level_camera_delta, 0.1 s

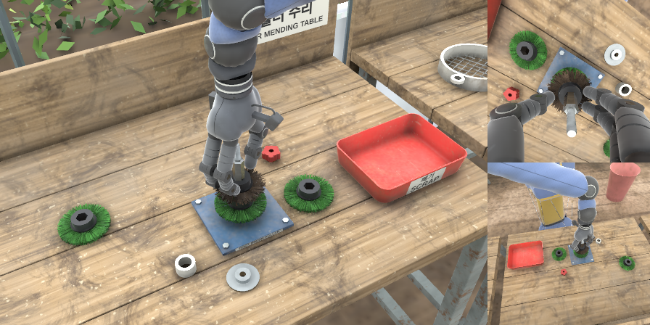R -33 634 681, 0 100 1, -58 0 -82, 50, tips 0 -37 176, 15 35 178, -15 36 178. Base. Camera 746, -3 67 74, 100 4 0

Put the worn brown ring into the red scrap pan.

R500500500500500500499t500502500i500498500m500498500 B500500500
